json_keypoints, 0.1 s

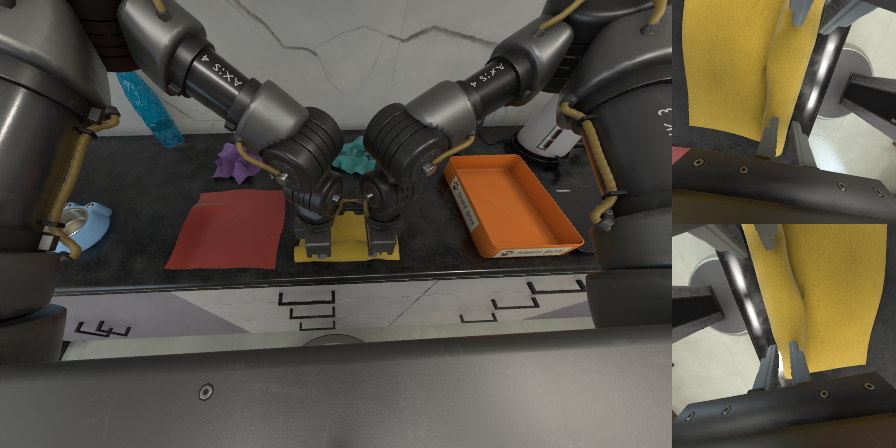R 364 -102 47, 0 0 -100, 100 -3 0, 16. L 366 18 47, 0 0 -100, -100 1 0, 17. Base. Head -3 56. Camera 121 -4 517, 56 -3 -83, -5 -100 0
{"right": {"points": [364.6, -102.3, 167.4, 346.5, -101.9, 47.4, 382.3, -102.9, 47.3]}, "left": {"points": [366.5, 17.8, 167.3, 347.9, 18.0, 47.4, 384.5, 17.6, 47.3]}, "base": [0.0, 0.0, 0.000], "head": [-0.054, 0.979]}

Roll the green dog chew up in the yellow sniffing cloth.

{"right": {"points": [364.7, -102.3, 167.2, 348.1, -102.0, 47.2, 380.9, -102.9, 47.2]}, "left": {"points": [366.2, 17.9, 167.4, 349.4, 18.0, 47.4, 383.0, 17.7, 47.4]}}
